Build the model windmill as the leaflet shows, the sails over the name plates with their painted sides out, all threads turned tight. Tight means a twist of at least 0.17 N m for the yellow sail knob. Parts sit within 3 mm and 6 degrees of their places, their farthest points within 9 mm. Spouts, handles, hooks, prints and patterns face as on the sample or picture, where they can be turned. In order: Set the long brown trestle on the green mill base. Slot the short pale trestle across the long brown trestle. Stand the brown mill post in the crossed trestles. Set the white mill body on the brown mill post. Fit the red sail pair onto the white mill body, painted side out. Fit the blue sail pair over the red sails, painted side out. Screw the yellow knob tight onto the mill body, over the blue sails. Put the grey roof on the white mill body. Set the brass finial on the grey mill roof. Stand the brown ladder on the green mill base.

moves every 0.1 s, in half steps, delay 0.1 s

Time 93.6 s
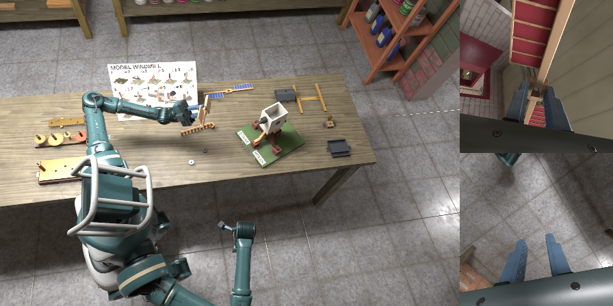C562 R537828319499600499524502597028e527786247 L499781451584446489458424549023e382789457

L545520523461494502500e550496514
L545524521461494502500e554496515
L546528517461494502500
L548530514461496502500
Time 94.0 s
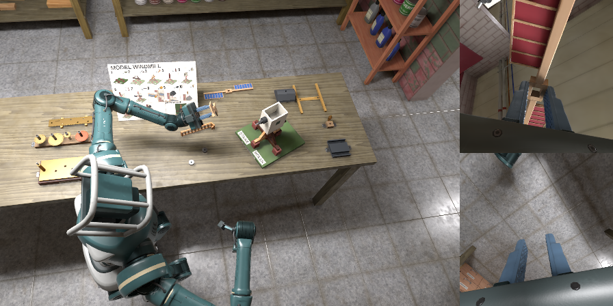C562 R537829319499600499524502597028e527786247 L509787456584447507457440567023e393789460

L545530509463496502500
L530520505477498503500
hold
hold
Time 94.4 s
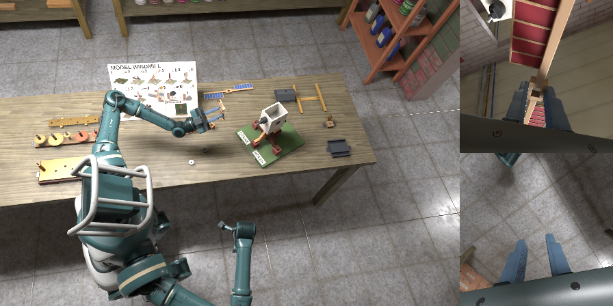C562 R537829319499600499524502597028e527786247 L515791457585450518456452576023e401790460

hold
hold
hold
L500498500
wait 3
L522514499484498500500
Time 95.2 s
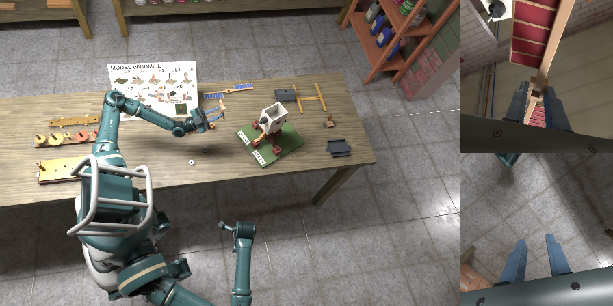C562 R537829319499600499524502597028e527786247 L515790457585450517456452576023e400790460

L547530497467496501500
L560540489461494502500e577508498
L561538483462494500500
L563536473462494498500
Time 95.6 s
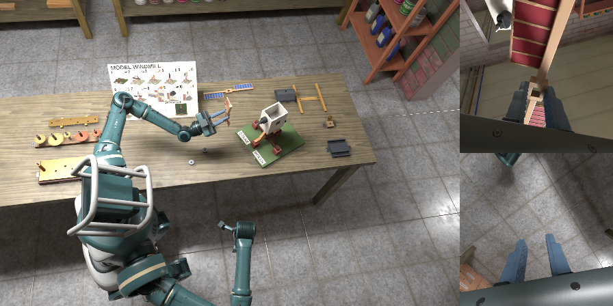C562 R537829319499600499524502597028e527786247 L523795456585455528455467583023e410792460

L566536464462492496500
L565528458468488495500
L565518458474486496500
L561510471483488495500
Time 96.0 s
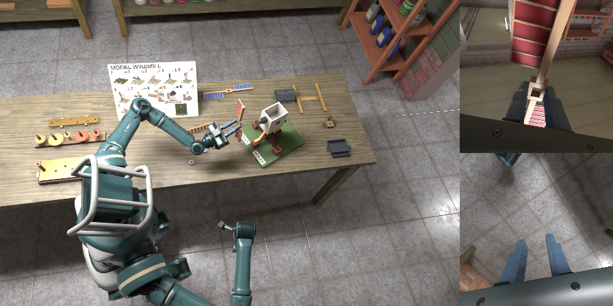C562 R537828319499600499524502597028e527786247 L539803448580463546448493585023e434799453

L555504486490492496500e561510469
L540500502496496497500e540498480
L527498508
hold
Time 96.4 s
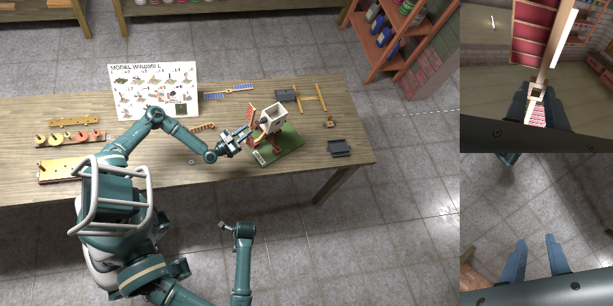C562 R537829319499600499524502597028e527786247 L549804446577464553443500582023e443800449

hold
L500500500
hold
hold
L504500503
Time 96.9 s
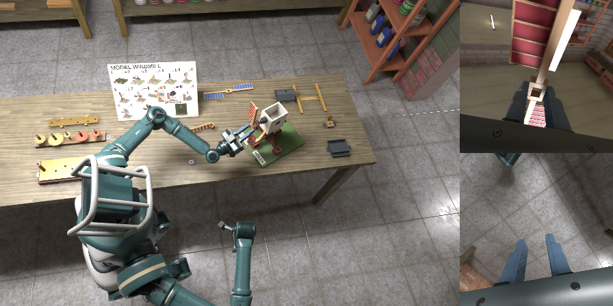C562 R537828319499600499524502597028e527786247 L550804447577464553443500582023e444800448

L509500507
L516502513
L522504518
L525504522500498502500
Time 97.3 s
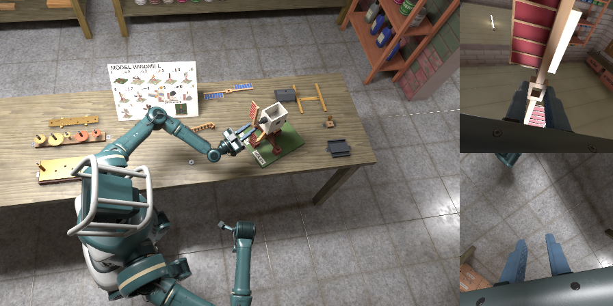C562 R537828319499600499524502597028e527786247 L553804449577464553443500582023e446800447

L525502522
L520500515
L513500510
L513500508
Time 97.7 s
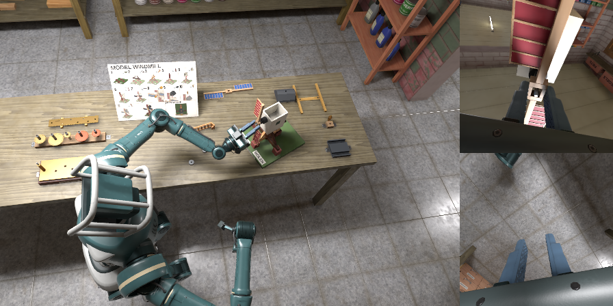C562 R537829319499600499524502597028e527786247 L557805452577465554443499582023e448800446

L513500508
L511500508
L507500505
L506500503
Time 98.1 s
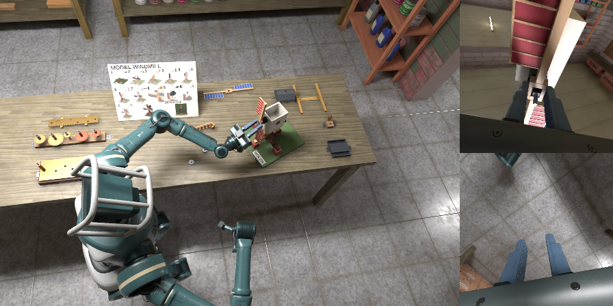C562 R537829319499600499524502597028e527786247 L560805454577465554443499582023e449801444

hold
hold
hold
L502500502
L503498505
